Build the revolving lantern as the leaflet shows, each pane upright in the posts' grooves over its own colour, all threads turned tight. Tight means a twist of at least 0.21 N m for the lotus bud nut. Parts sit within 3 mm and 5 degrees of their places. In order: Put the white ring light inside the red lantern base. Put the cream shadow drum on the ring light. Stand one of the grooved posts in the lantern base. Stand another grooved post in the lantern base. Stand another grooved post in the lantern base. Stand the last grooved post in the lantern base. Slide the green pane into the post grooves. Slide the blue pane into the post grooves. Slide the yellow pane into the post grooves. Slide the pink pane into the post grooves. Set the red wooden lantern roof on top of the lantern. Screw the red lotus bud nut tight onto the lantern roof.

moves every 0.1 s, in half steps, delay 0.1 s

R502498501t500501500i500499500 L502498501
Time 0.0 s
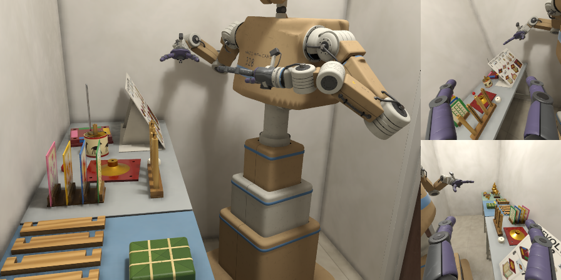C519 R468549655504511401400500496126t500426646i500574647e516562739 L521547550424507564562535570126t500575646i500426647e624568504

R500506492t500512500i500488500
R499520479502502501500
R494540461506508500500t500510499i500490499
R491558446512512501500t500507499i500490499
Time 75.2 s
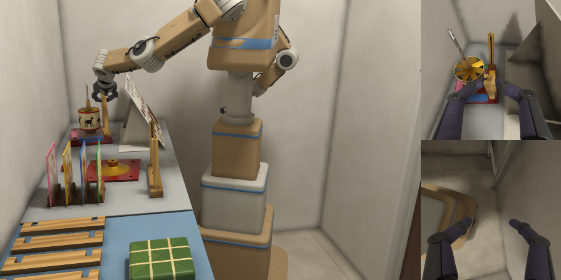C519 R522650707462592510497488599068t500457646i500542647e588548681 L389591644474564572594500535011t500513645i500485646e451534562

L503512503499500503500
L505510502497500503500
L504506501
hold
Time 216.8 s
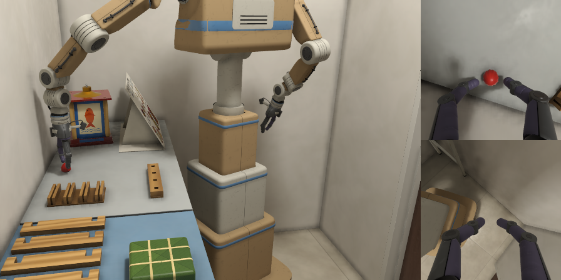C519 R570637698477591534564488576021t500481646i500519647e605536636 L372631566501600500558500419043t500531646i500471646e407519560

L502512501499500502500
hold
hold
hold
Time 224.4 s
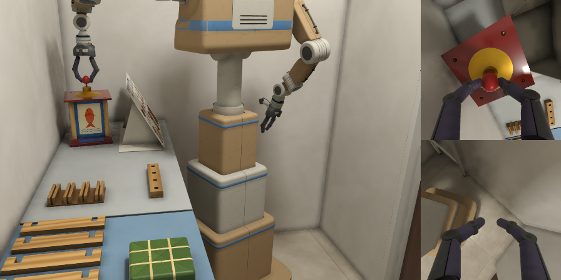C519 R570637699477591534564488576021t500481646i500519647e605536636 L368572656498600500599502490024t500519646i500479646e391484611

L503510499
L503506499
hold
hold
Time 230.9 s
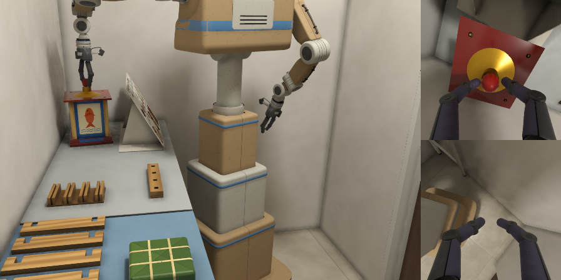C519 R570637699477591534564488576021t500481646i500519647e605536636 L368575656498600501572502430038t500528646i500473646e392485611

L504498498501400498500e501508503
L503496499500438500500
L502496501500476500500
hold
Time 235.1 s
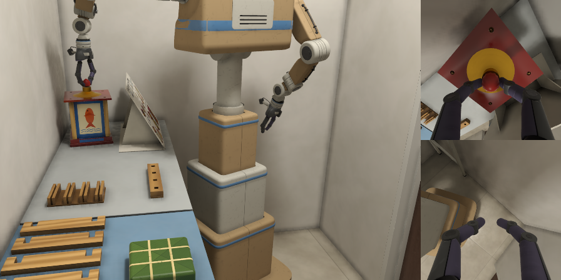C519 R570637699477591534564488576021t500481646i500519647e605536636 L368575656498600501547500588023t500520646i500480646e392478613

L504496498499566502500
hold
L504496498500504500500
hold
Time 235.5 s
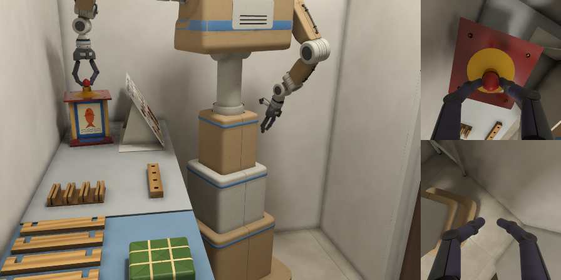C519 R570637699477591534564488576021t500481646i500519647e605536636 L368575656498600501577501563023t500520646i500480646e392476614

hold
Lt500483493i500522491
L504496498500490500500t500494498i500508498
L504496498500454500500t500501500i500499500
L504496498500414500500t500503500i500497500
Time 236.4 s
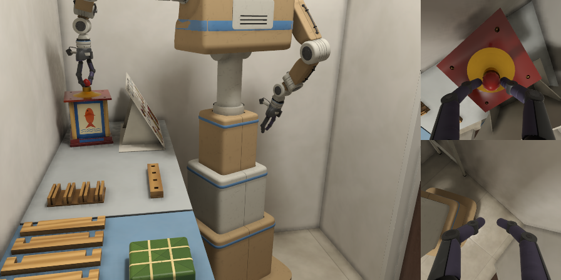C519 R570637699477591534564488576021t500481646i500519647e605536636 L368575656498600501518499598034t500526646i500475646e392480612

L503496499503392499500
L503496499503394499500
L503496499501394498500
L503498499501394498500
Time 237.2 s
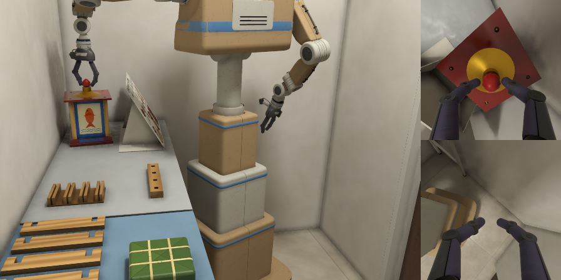C519 R570637699477591534564488576021t500481646i500519647e605536635 L368575656498600501402498518038t500528646i500473646e392485612

L503498499501394498500
L503496499501394498500e502500504
L503496499503394499500e499496502
L503496499503392499500
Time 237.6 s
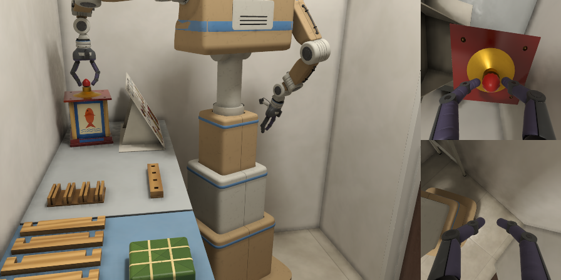C519 R570637699477591534564488576021t500481646i500519647e605536636 L368575656498600501418499443038t500528646i500473646e392485612

L504496498501396498500e501498505
L504498498501394498500
L503496499503394499500e498498503
L501498498503392499500
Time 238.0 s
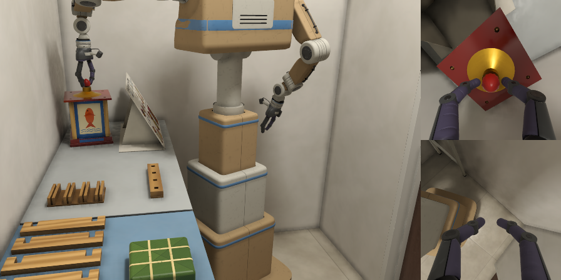C519 R570637699477591534564488576021t500481646i500519647e605535636 L368575656498600501482501402038t500528646i500473646e392485612

L503496499503394499500e498498503
L504498498501392498500
L503496499503392499500e498498503
L503498499503392499500
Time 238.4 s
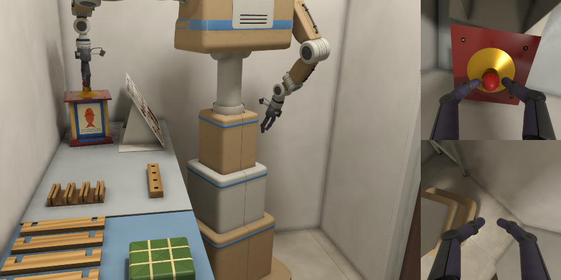C519 R570637699477591534564488576021t500481646i500519647e605535636 L368575656498600501556502417038t500528646i500473646e392485611

L503496499503394499500
L504496498501402498500
L503496499500438500500
L503496499500478500500
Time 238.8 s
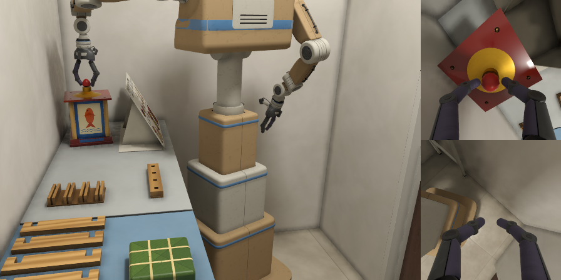C519 R570637699477591534564488576021t500481646i500519647e605535636 L368575656498600501598502480038t500528646i500473646e392487611

L503496499500496500500
hold
Lt500495500i500504500
hold
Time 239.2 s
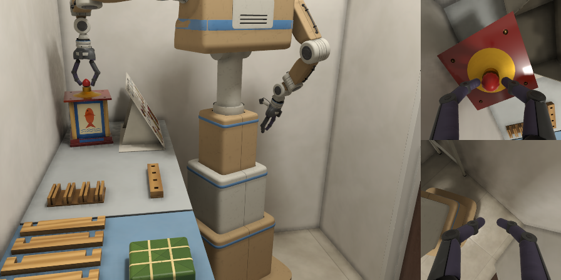C519 R570637699477591534564488576021t500481646i500519647e605535636 L368575656498600501600502491038t500528646i500473646e392488611

Lt500495500i500504500
Lt500495500i500504500
Lt500495500i500504500
Lt500499500i500501500
L503498499t500491497i500512496
Lt500483493i500524490
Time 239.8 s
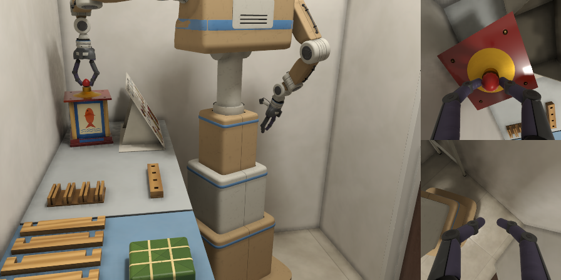C519 R570637699477591534564488576021t500481646i500519647e605535636 L368575656498600501600502490028t500522647i500477647e392488611

L503498499500508500500t500478490i500531486
L503496499500544500500
L503496499499582502500t500479491
L503496499499604502500i500530486e499482502
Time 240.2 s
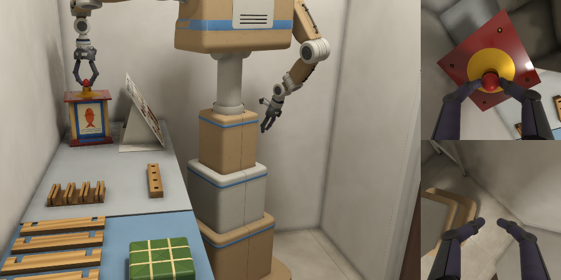C519 R570637699477591534564488576021t500481646i500519647e605535636 L368575656498600501595502470024t500520646i500479646e392487611

L503496499499608502500
L503496499499608502500
L503496499497604501500
L504496500497608501500
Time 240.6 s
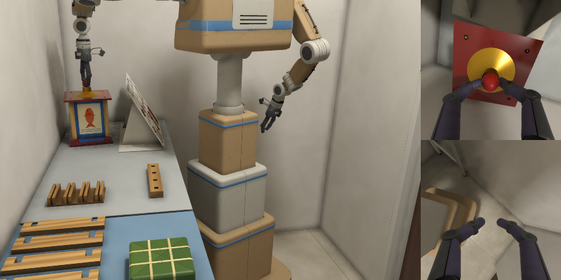C519 R570637699477591534564488576021t500481646i500519647e605536636 L368575656498600501546502411024t500520646i500479646e392484611

L504496500499608502500
L504496500499606502500e501482505
L504496500499606502500
L504496500498606503500
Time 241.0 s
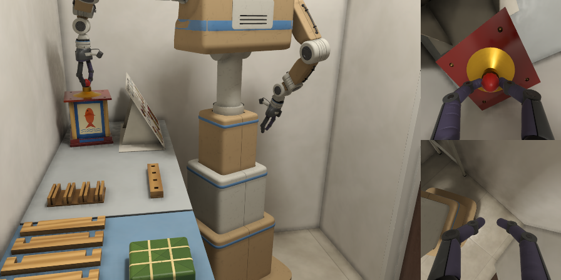C519 R570637699477591534564488576021t500481646i500519647e605536636 L367575656498600501469501405024t500520646i500479646e392481612

L505496499496604502500
L505496499497608501500
L505496499497606501500e500500504
L505496499499608502500
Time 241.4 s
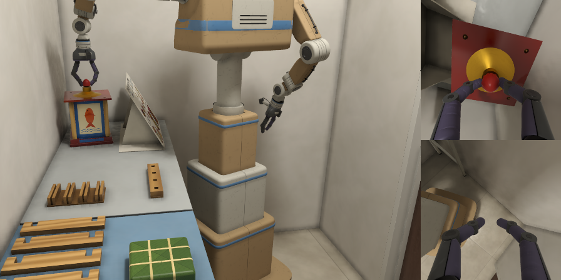C519 R570637699477591534564488576021t500481646i500519647e605536636 L367575656498600501411499454024t500520646i500479645e392478613

L505496499499606502500e497502501
L505496499497608501500
L505496499496606502500e501504505
L505496499498608503500
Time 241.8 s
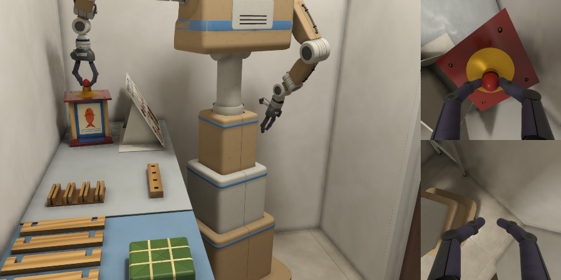C519 R570637699477591534564488576021t500481646i500519647e605536636 L367575656499600501405498530024t500520646i500480645e392478614

L505496496499606502500e497500498
L504496498499604502500e498504499
L504496498497606501500
L504496498497606501500e501502505
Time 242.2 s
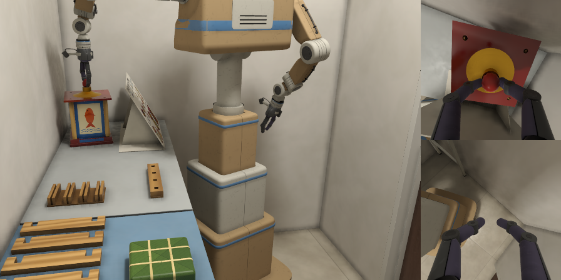C519 R570637699477591534564488576021t500481646i500519647e605536636 L367575656498600501454498589024t500520646i500480645e392478613

L504496498499608502500e501506498
L504496498499606502500
L504496498499608502500e502500501
L504496498498608503500
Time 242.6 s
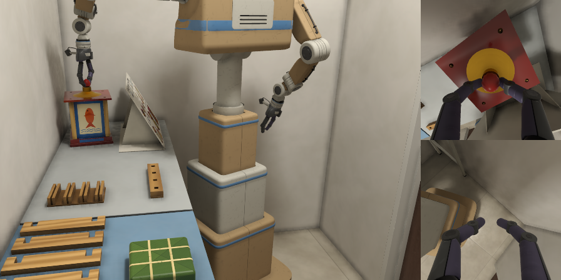C519 R570637699477591534564488576021t500481646i500519647e605535636 L368575656498600501530499595024t500520646i500480645e392478614

L504496498499600502500
L504496498499564502500
L504496498500524500500
hold
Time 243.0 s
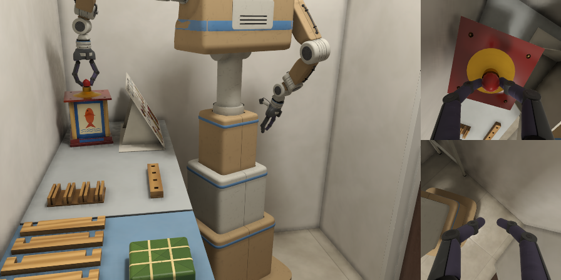C519 R570637699477591534564488576021t500481646i500519647e605536636 L368575656498600501577501564024t500520646i500480645e392477614

hold
L504496498499498502500t500483493i500522491
L504496498499490502500t500494498i500508498
L503496499500454500500t500501500i500499500
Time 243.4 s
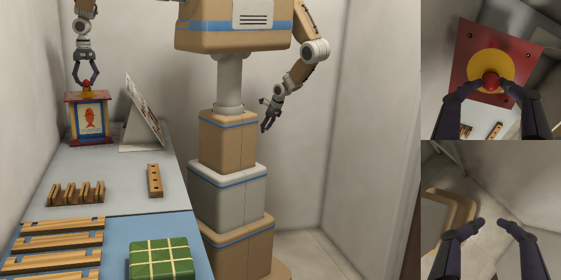C519 R570637699477591534564488576021t500481646i500519647e605536636 L368575656498600501577501563024t500520646i500479645e392477614

L503496499501414498500t500503500i500497500
L504498498501396498500t500504500i500496500
L501498498503392499500
L503498499503392499500t500504500i500499500
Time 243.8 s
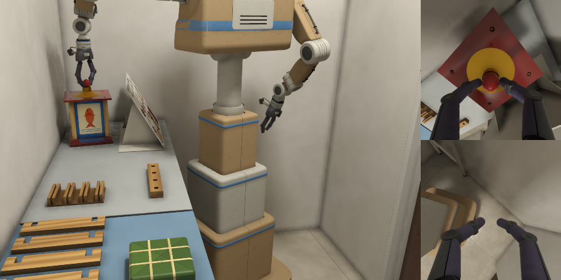C519 R570637699477591534564488576021t500481646i500519647e605536636 L368575656498600501527500596032t500524646i500476646e392479613

L503496499501394498500i500499500
L503496499501396498500
L503496499501392498500i500499501
L503496499502392501500i500499501
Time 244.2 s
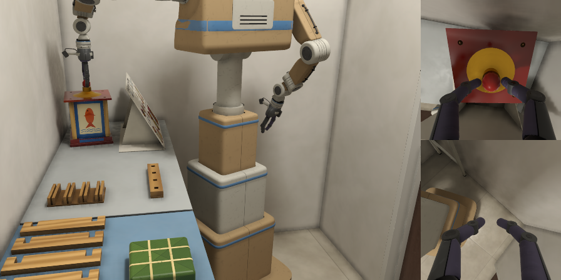C519 R570637699477591534564488576021t500481646i500519647e605536636 L368575656498600501452498587036t500527646i500474646e392483612

L503498499502394501500
L503498499503394499500e500504500
L503496499501392498500
L503496499501392498500e502498508
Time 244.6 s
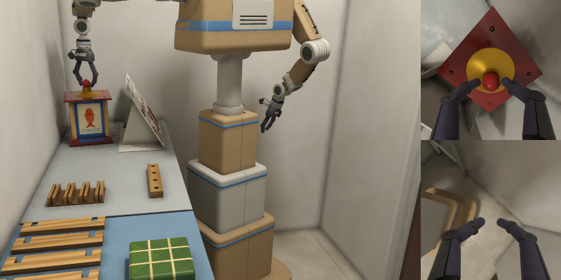C519 R570637699477591534564488576021t500481646i500519647e605536636 L368575656498600501404498528037t500527646i500473647e392485611

L503496499503392499500
L503496499503396499500e500500500
L502498497501396498500
L503496499501394498500e502502504
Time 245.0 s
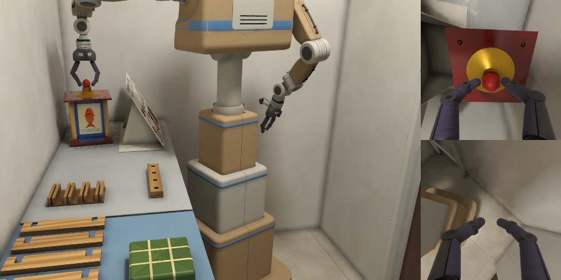C519 R570637699477591534564488576021t500481646i500519647e605536636 L368575656498600501413499451037t500527646i500473647e392485611

L504496498503394499500e499494497
L503496499503392499500
L503496499503394499500e501496503
L503498499501392498500
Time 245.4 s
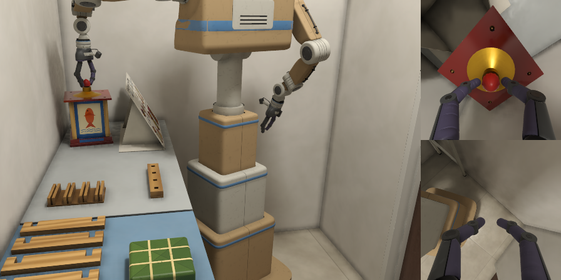C519 R570637699477591534564488576021t500481646i500519647e605536636 L368575656498600501472500404037t500527646i500473647e392485611

L503496499503392499500e500500500
L504498498503392499500e499500497
L504496498503394499500
L503496499501392498500e504498505
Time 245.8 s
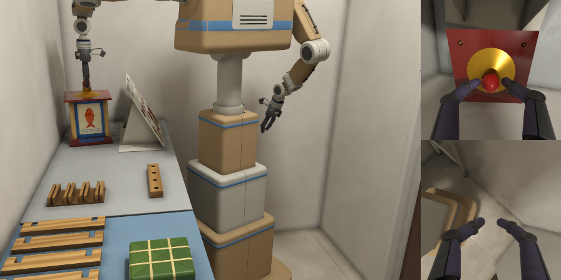C519 R570637699477591534564488576021t500481646i500519647e605536636 L368575656498600501548502412037t500527646i500473647e392485611

L503496499501392498500
L503496499503394499500
L503498499503400499500
L501498498502436501500
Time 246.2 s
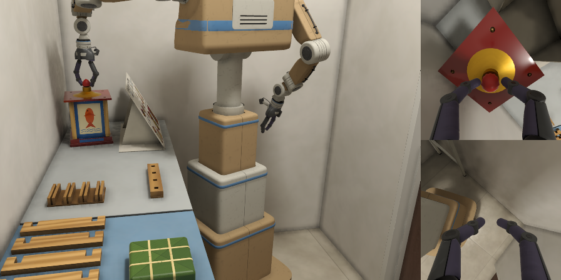C519 R570637699477591534564488576021t500481646i500519647e605536636 L368575656498600501596502472037t500527646i500473647e392486611

L503498499500474500500
hold
hold
Lt500495500i500505500
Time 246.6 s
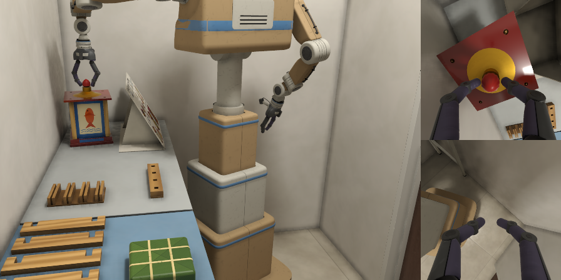C519 R570637699477591534564488576021t500481646i500519647e605536636 L368575656498600501600502491037t500527646i500473647e392488611

hold
Lt500495500i500506500
Lt500495500i500501500
Lt500496499i500507498
Lt500488496i500519493
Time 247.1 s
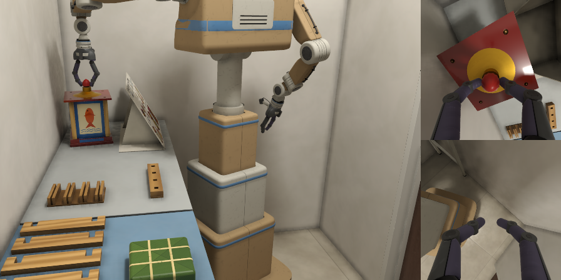C519 R570637699477591534564488576021t500481646i500519647e605536636 L368575656498600501600502491029t500522646i500477647e392488611

Lt500481492i500530487
Lt500479491i500532485
L503496499500508500500t500478491i500532485
L503494499500544500500
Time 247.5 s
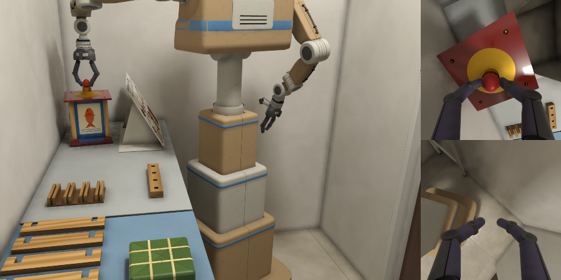C519 R570637699477591534564488576021t500481646i500519647e605536636 L368576656498600501599502490025t500521646i500479646e392488612

L503494499499584502500e500484500
L503496499499604502500
L503494499499604502500
L503494499499606502500
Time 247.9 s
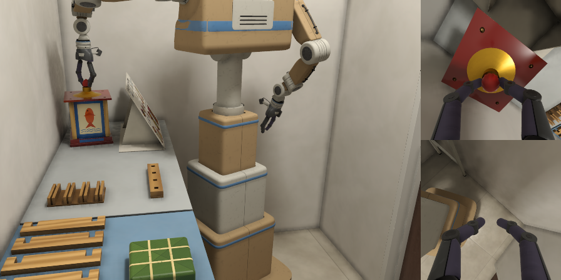C519 R570637699477591534564488576021t500481646i500519647e605536636 L368576656498600501577502436025t500520646i500479646e392486612

L503496499499608502500e499482506
L504496500496608502500
L504494500496608502500
L504496500499608502500
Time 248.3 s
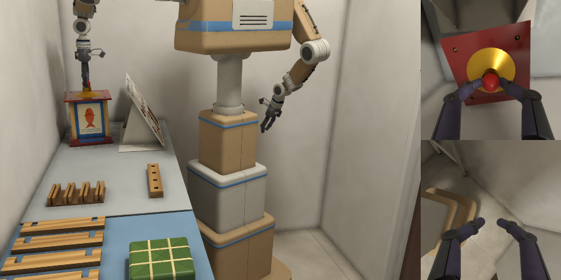C519 R570637699477591534564488576021t500481646i500519647e605536636 L367576656498600501509501400025t500520646i500479646e392482612

L505496499499606502500
L504494498497606501500
L505496499497608501500
L505496499497604501500
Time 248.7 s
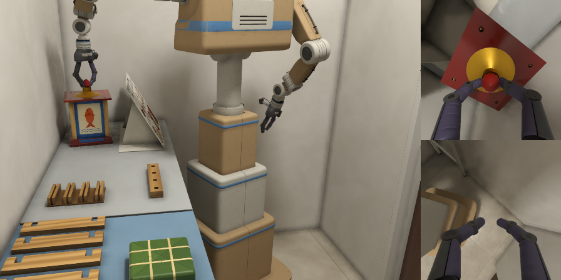C519 R570637699477591534564488576021t500481646i500519647e605536636 L367576656498600501436500423025t500521646i500479646e392480613

L505496499499606502500e501496503
L504496498499606502500e500504500
L504496498498606503500
L504496498496608502500e503502506
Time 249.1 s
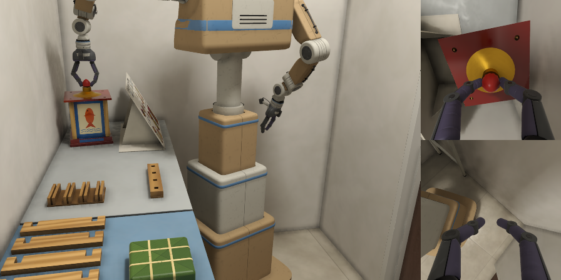C519 R570637699477591534564488576021t500481646i500519647e605535636 L367576656499600502400499491025t500521646i500480646e392478613

L504496498496606502500e502506504
L504496498499606502500
L504496498499606502500e500500500
L504496498499606502500
